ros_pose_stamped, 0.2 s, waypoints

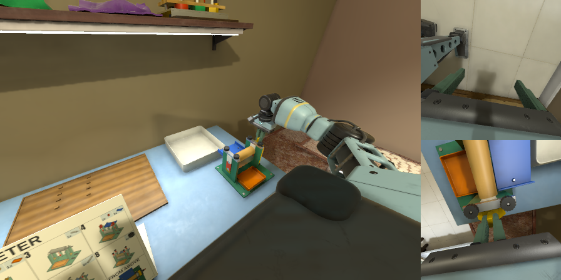R 457 -613 1005, 2 0 -100, 100 1 2, 10. L 14 323 417, -1 0 -100, 2 100 0, 110. Base. Camera 100 -50 1447, 67 -46 -59, -57 -82 0
right_pose: {position: {x: 0.4566, y: -0.6130, z: 1.0055}, orientation: {x: 0.704, y: 0.710, z: 0.009, w: 0.007}}
right_gripper: {position: 0.0103}
left_pose: {position: {x: 0.0140, y: 0.3234, z: 0.4172}, orientation: {x: -0.009, y: -1.000, z: 0.002, w: 0.004}}
left_gripper: {position: 0.1100}
base: {forward: 0.0000, left: 0.0000, turn_left: 0.000}

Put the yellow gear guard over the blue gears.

right_pose: {position: {x: 0.4569, y: -0.6126, z: 1.0003}, orientation: {x: 0.707, y: 0.707, z: 0.003, w: 0.006}}
right_gripper: {position: 0.0000}
left_pose: {position: {x: 0.0140, y: 0.3235, z: 0.4173}, orientation: {x: -0.009, y: -1.000, z: 0.002, w: 0.004}}
base: {forward: 0.0002, left: 0.0001, turn_left: 0.000}
